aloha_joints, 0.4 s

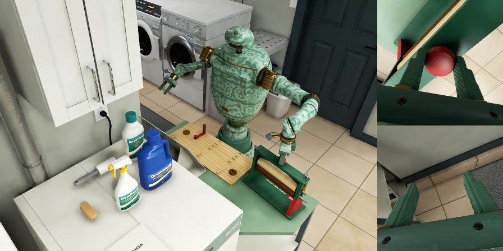R joints -51 19 50 127 -129 46 -29, 240 -531 875, 74 -16 -65, -21 -98 1, 62. L joints 115 76 -101 73 -128 120 -109, 450 579 1062, 0 0 -100, -91 -41 0, 38. Torso joints 328. Base. Camera 1542 1003 2098, -57 -55 -61, -70 71 1
[2.009, 1.325, -1.765, 1.281, -2.239, 2.094, -1.906, 0.35, -0.898, 0.332, 0.875, 2.209, -2.257, 0.794, -0.507, 0.56, 0.328, 0.000, 0.000, 0.000]

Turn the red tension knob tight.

[2.116, 1.312, -1.914, 1.268, -2.171, 2.048, -2.678, 0.26, -0.898, 0.332, 0.875, 2.211, -2.259, 0.795, -0.505, 0.56, 0.328, 0.000, 0.000, 0.000]
